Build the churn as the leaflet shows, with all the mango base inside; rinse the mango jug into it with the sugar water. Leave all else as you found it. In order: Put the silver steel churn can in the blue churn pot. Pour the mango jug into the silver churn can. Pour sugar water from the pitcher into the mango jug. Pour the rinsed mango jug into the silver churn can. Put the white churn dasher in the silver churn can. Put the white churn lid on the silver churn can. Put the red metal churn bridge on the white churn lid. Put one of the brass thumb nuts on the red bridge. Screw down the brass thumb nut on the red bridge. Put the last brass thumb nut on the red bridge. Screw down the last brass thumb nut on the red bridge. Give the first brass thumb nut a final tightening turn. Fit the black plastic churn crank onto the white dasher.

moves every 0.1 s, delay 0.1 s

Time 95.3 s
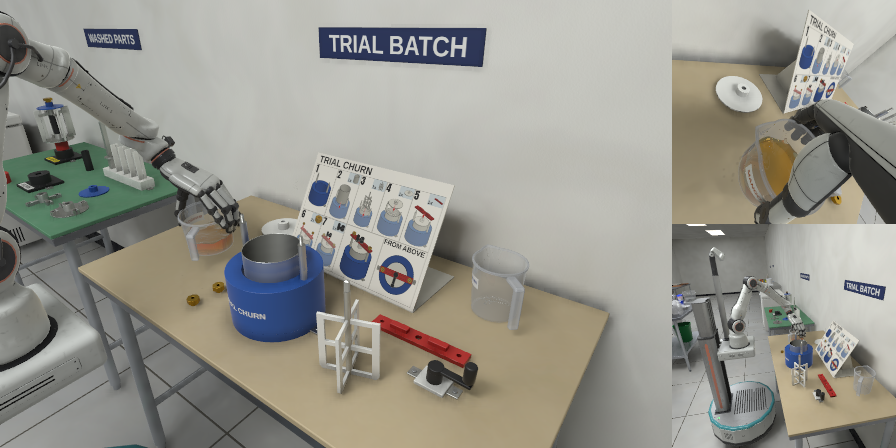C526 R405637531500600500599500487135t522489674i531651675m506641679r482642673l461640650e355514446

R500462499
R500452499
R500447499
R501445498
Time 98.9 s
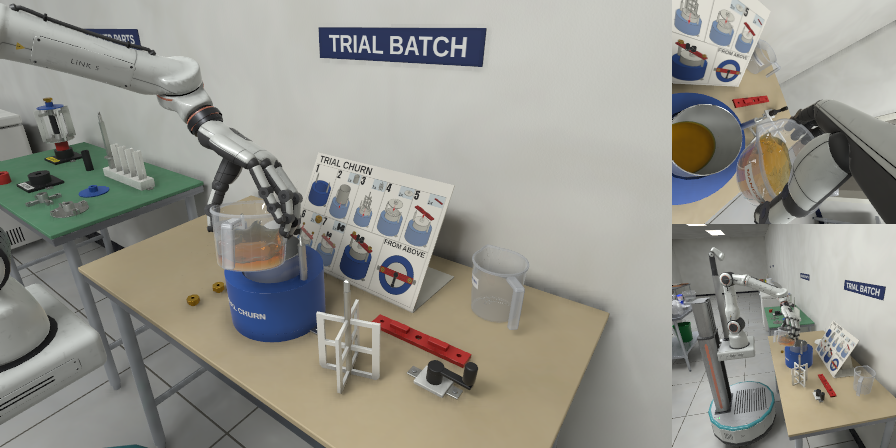C526 R458596438495592461599499484134t523490674i530649675m506640679r482642673l461640650e348504407

hold
hold
hold
hold
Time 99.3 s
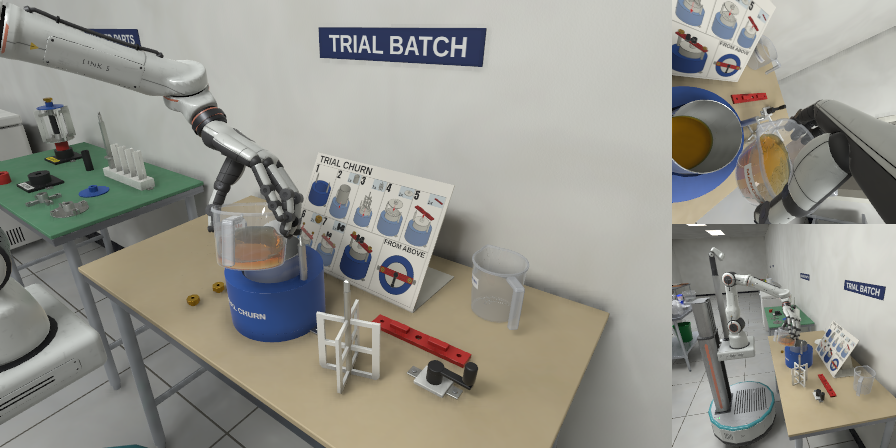C526 R458596438494591459599499485134t523490674i530649675m507640679r482642673l461640650e349504408

R499498500499499500500
hold
R499499499
R499498499
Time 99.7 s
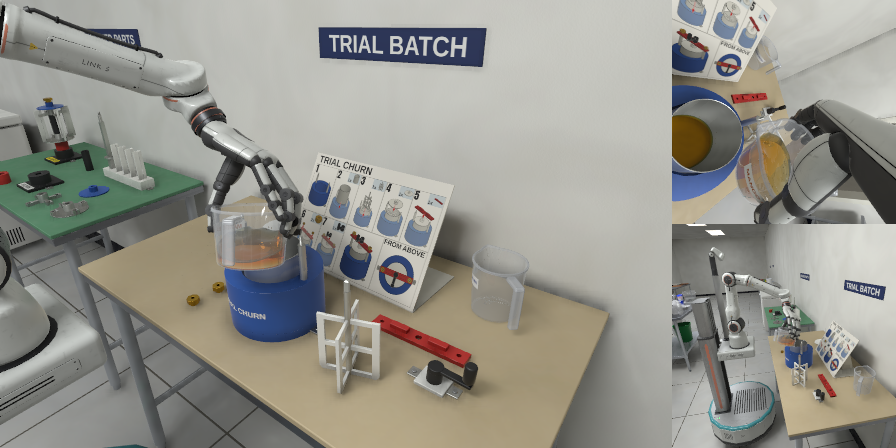C526 R458596438495591458599499486134t523490674i530649675m507640679r482642673l461640650e349504408

hold
hold
hold
hold
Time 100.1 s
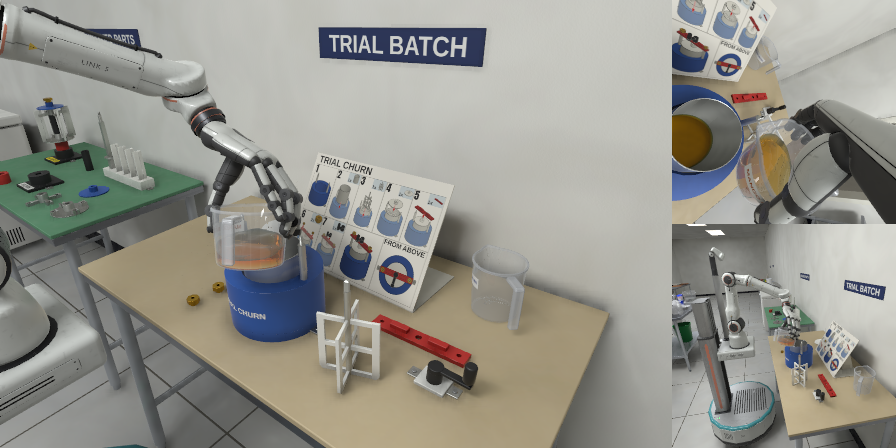C526 R458596438495591458599499485134t523490674i530649675m507640679r482642673l461640650e349504407

hold
hold
hold
hold
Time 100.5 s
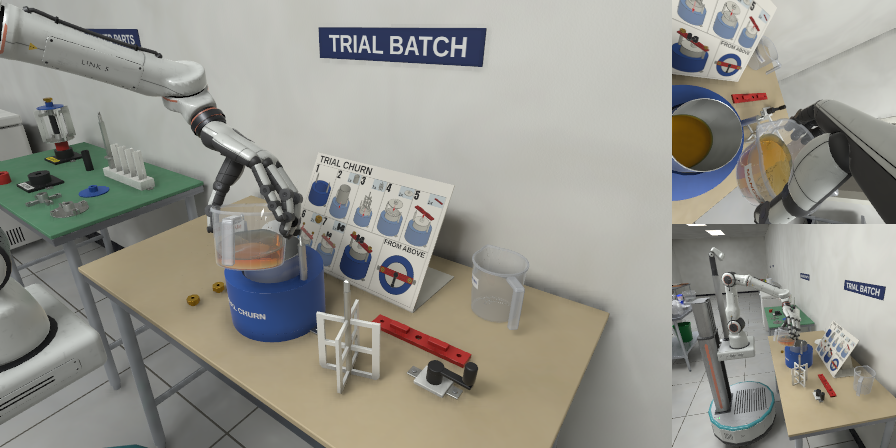C526 R458596438495591458599499485134t523490674i530649675m506640679r482642673l461640650e349504407

hold
hold
hold
hold
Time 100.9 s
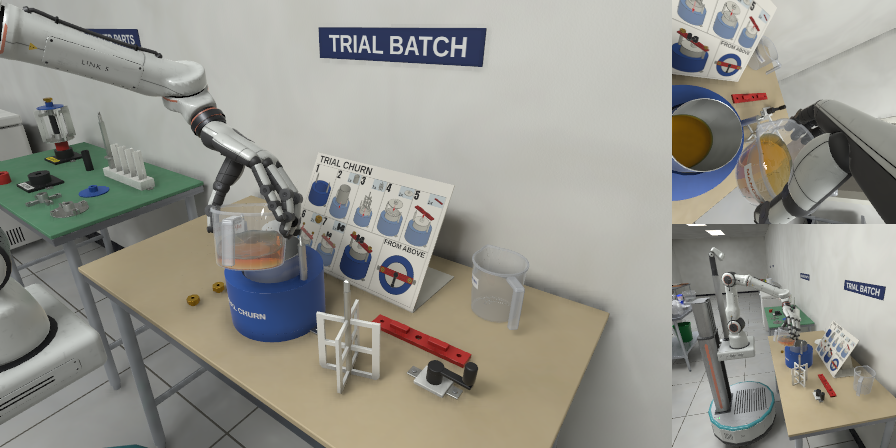C526 R458596438495591458599499485134t523490674i530649675m506640679r482642673l461640650e349504407

hold
hold
hold
hold
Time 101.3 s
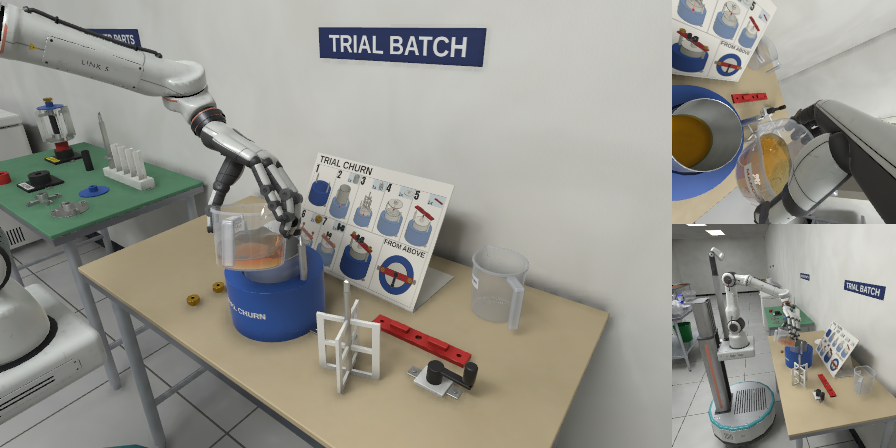C526 R458596438495591458599499485134t523490674i530649675m507640679r482642673l461640650e349504407

hold
hold
hold
hold
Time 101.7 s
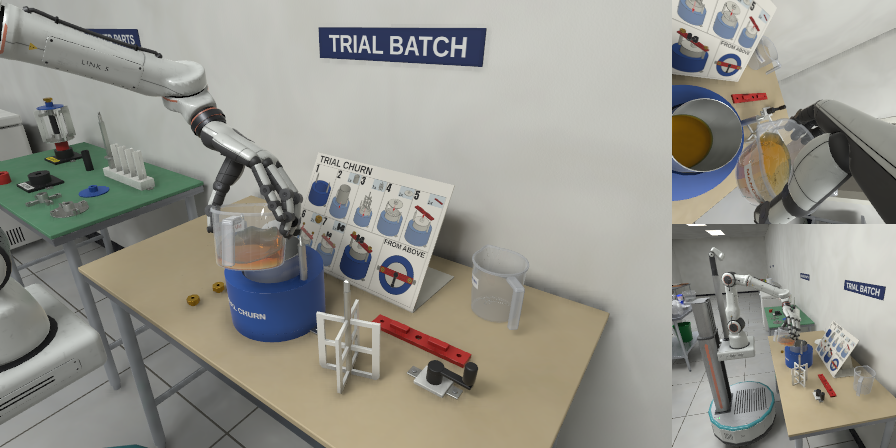C526 R458596438495591458599499485134t523490674i530649675m507640679r482642673l461640650e349504407

hold
hold
hold
hold
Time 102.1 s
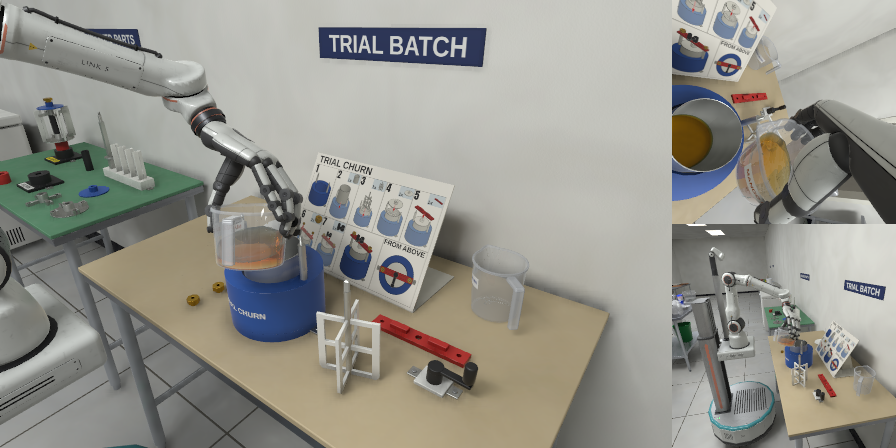C526 R458596438495591458599499485134t523490674i530649675m507640679r482642673l461640650e349504407

hold
hold
hold
hold
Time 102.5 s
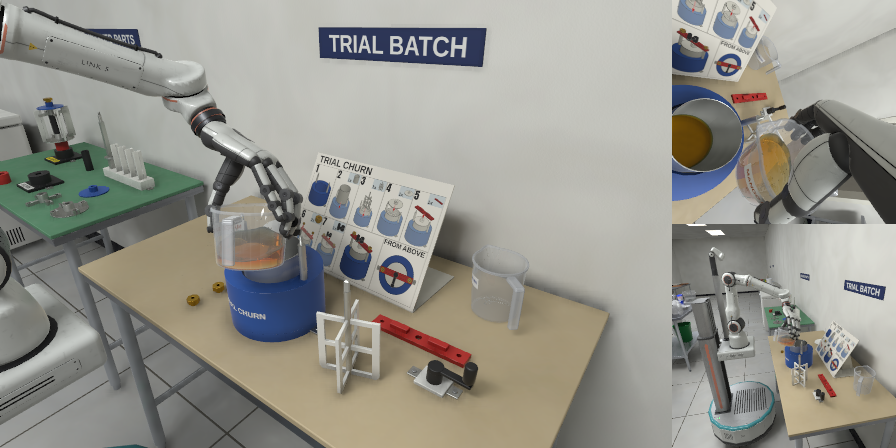C526 R458596438495591458599499485134t523490674i531649675m506640679r482642673l461640650e349504407

hold
hold
hold
hold
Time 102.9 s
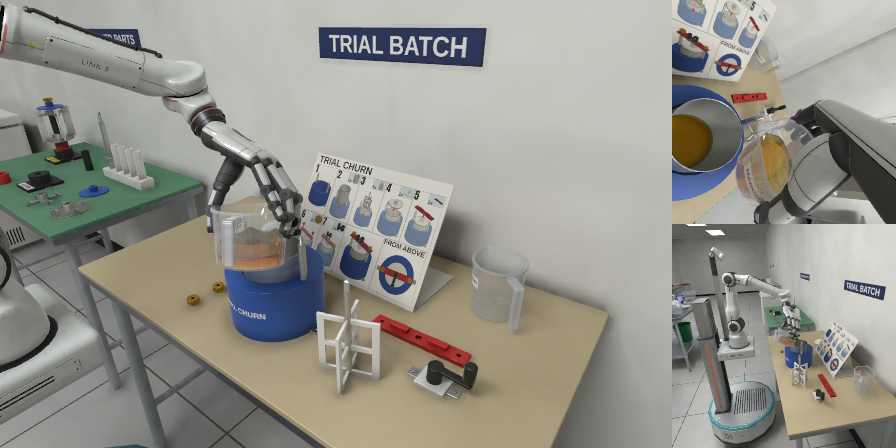C526 R458596438495591458599499485134t523490674i530649675m507640679r482642673l461640650e349504407

hold
hold
hold
hold
